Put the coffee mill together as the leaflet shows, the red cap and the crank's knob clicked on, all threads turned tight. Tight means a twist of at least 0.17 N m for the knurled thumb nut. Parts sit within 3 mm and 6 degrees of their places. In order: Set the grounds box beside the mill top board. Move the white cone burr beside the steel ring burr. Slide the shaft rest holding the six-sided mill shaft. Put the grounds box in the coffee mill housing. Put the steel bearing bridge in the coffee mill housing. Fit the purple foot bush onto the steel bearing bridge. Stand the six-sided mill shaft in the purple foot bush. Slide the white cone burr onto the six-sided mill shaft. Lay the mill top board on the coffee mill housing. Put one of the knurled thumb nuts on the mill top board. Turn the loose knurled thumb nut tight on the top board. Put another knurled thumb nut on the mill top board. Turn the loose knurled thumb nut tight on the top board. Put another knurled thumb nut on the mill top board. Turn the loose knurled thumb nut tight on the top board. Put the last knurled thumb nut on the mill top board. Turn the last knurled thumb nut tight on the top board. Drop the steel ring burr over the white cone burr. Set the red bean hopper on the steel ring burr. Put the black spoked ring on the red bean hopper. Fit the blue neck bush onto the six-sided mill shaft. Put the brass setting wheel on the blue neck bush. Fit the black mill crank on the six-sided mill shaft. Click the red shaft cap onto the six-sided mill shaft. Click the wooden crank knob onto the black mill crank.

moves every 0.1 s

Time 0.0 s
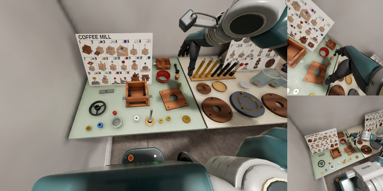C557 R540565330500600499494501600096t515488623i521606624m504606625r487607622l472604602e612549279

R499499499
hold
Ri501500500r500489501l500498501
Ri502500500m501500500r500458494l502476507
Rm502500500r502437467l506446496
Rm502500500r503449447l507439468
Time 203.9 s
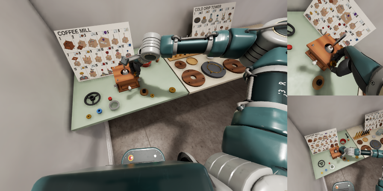C557 R488600352500600499445501583016t516531624i524561625m507562625r490543556l478542551e580537310

hold
hold
hold
R499501499
R499502499500504500500
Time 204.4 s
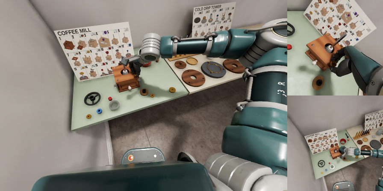C557 R488601352500600499445501584016t516530624i524561625m507562625r490543556l478542551e580537310

R499502498500522500500e491509507
R499501499500539500500
R499501499500532500500
hold
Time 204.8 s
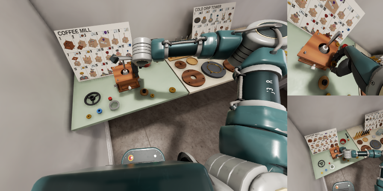C557 R488601352499600499481501598016t515530624i524560625m507562625r490543556l478542551e575539313

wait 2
Rt501509498i499496499m500496499
Rt499500500i500499500m500499500
Rt500499500i500501500m500501500
R499501499t500499500i500502500m500502500
Rt500498500i500502500m500502500
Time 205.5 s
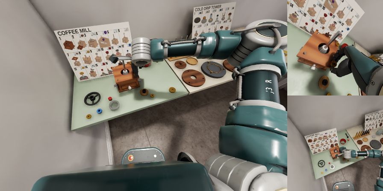C557 R488601352500600499481501598020t515528624i524562625m507564625r490543556l478542551e574539314

Rt500498500i500503500m500503500
Rt500496500i500506500m500504500r500499502l500499503
Rt500498500r500498506
Ri499504500l501498506
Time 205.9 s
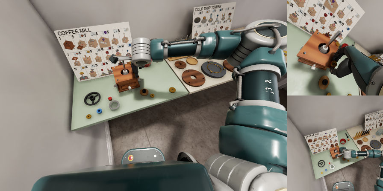C557 R488601352500600499481501598028t515525624i524568625m507568625r490541560l478541553e574539314

hold
Rr500500502l500500503
Rr500500502l500500502
R499500499500496499500
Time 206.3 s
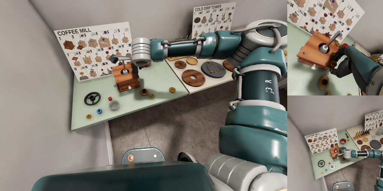C557 R488601352500600499481501598029t515525624i523569625m507568625r490541563l478540558e574539314

R499500499501489499500r500500502
R502500503501487500500r500500502l501500501
R507500511500492500500
R501499511l500500501
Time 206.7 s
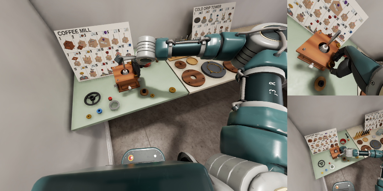C557 R490601355500600499468501595030t514524625i523569625m507568625r490541565l479539559e577540312

R482499501
R475499486t501502500e482496508
R483499475t505505500e492495503
R507499480t505507499l501500500e512497494
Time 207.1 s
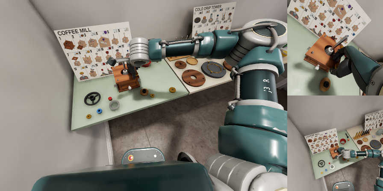C557 R484601349501600499468501595029t515524625i523569625m507568625r490541566l478539559e573539314

R531500496t501502500e529502486
R532500513m499500500
R513501521t499499500m498494498
R487501516i499495499
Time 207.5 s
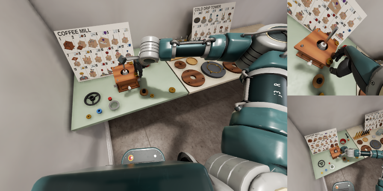C557 R491601354500600499468501595029t515525625i524569625m506569625r490541566l479539559e580540311

R469500503i500499500m500499500
R471500487m500501500
R484499475t506505500e492496503
R508499480t505506500e511497494
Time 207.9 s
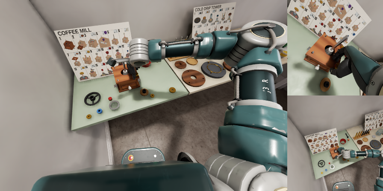C557 R484601349501600499468501595030t515524624i524569626m506569625r490541566l479539559e573539314

R532499496t501502500e530501485
R532500513m500499500e528502486
R513501522t499499500m500493499
R487500517i499495499m500498500
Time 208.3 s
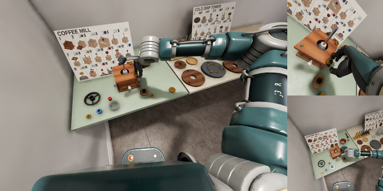C557 R492601355500600499468501595029t515525625i524569626m506569625r490541566l479539559e580539311

R469500503
R471500486
R484499474t507505500
R507499480t505506499
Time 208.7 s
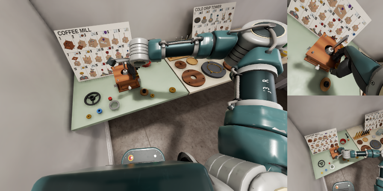C557 R484601349501600499468501595029t515524625i524568625m506569625r490541566l479539559e573539314

R532499497t501502500e530500485
R533500514e527501486
R513501522e506501497
R487501516
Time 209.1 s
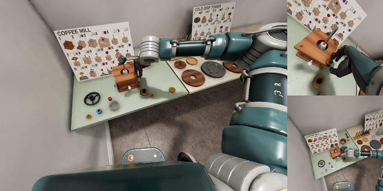C557 R491601355500600499468501595029t515525625i524569625m506569625r490541566l479539559e580539311

R469499503
R471499486
R484499475
R508500480t504506499
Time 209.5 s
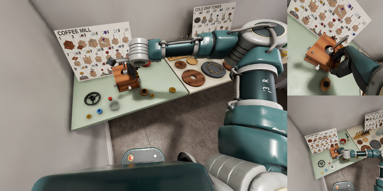C557 R484601349501600499468501595029t515524625i524568625m506569625r490541566l479539559e573539314

R532499496t501501499e530500485
R532499513e527500486
R513500522m499493498e506501497
R487501517m500498499e486501508
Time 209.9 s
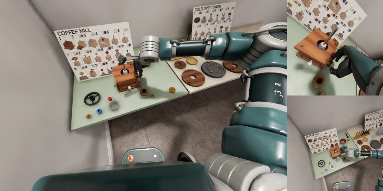C557 R491601355500600499468501595029t515525624i524569625m506568625r490541566l479539559e580539311

R469500503e475499513
R471500486m500501500
R484499475t506505500
R508500480t504506500
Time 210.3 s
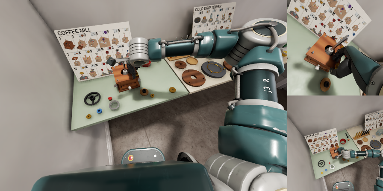C557 R483601350501600499468501595030t515523624i524569625m506569625r490541566l479539559e573539314

R532500496t501502500
R533500513m500499500
R513501522t499499500m500493499e506501497
R495500520m500498500e491498505
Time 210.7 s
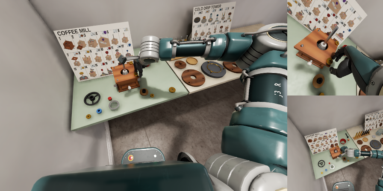C557 R492601355500600499468501595029t515525624i524569625m506568625r490541566l479539559e580540311

R490499511
hold
hold
hold
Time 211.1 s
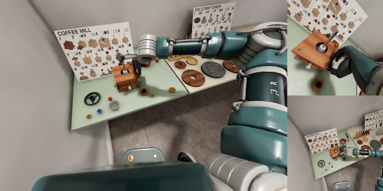C557 R491601356500600499468501595029t514524624i524568625m506568625r490541566l479539559e578539312

R485500494
R473500488
R476499478
R492499474t507506500
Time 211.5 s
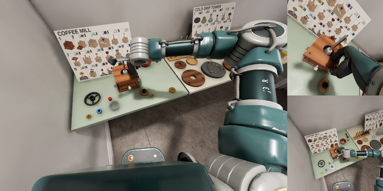C557 R484601350501600499468501595030t514523624i524568625m506568625r490541566l479539559e573539314

R519499487e522497489
R536499505t501501500
R526500520
R501501522
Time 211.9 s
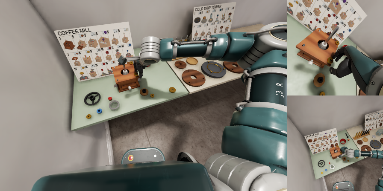C557 R492601353500600499468501595029t516525624i524570625m506569625r490541566l479539559e580539310

R476500511
R467500494
R477499479
R494499474t507507500e500496499
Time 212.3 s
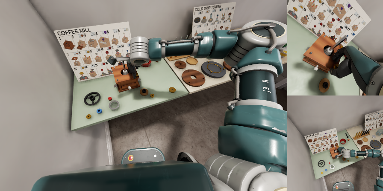C557 R484601350501600499468501595030t515523624i524569625m506569625r490541566l479539559e573539314

R520499487t502503500e522497489
R536500505t500501500e532501484
R525501520
R501501522m500495499
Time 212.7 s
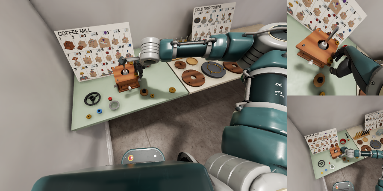C557 R493601352500600499468501595030t515525624i524571626m506569626r490541566l479539559e581539310

R476500510m500499500
R468500494
R477499479
R494499475t507507500e500496499
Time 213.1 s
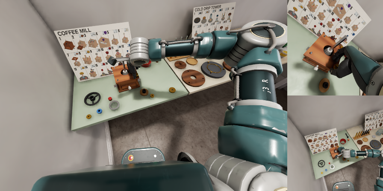C557 R484601352501600499468501595031t513523625i524569625m506568625r490541566l479539559e572539314

R520499487t502503500e522498489
R536499505t500501500e534501483
R526501519
R501501522
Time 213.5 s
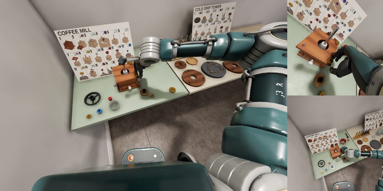C557 R492601353500600499468501595029t515525625i524570625m506569626r490541566l479539559e580539310

R476500511t500499500
R467500495
R477500479
R494499474t507507500e501496499
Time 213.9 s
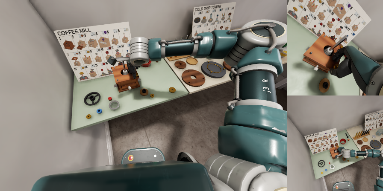C557 R484601352501600499468501595032t513522625i524569625m506569626r490541566l479539559e572539314

R521499487e522497489
R536499505t500501500e534500483
R525501520
R501501522
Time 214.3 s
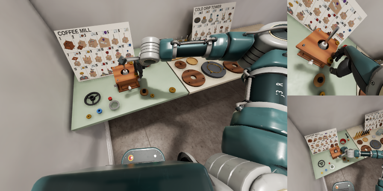C557 R492601353500600499468501595029t515525625i524570625m506569626r490541566l479539559e580539310

R476500510
R467500494
R477499479
R495499475t507507499
